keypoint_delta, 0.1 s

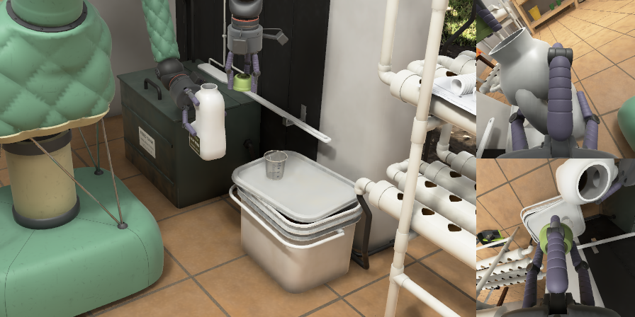R 24 630 1514, 0 100 0, -73 0 68, 53. L -71 733 1531, 45 17 -88, -89 -3 -46, 94. Camera 1187, 1 49 87, 100 -2 0

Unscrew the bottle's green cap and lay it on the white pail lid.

R536535488482499495523500504 L498491510483499503475499476
